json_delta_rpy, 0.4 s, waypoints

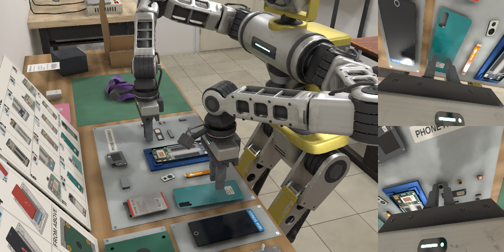R 431 -64 20, 0 0 -100, -12 -99 0, 12. L 359 233 49, 0 0 -100, -9 -100 0, 23. Base. Camera 694 853 596, -34 -80 -50, -92 39 0

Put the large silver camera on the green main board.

{"right": {"position": {"x": -0.1, "y": 0.1, "z": 8.3}, "grip": 0.09}, "left": {"position": {"x": 0.0, "y": 0.0, "z": 0.2}, "rotation": {"roll": -0.1, "pitch": 0.0, "yaw": 0.1}}, "base": {"forward": 0.1, "left": -0.1, "turn_left": 0.0}}
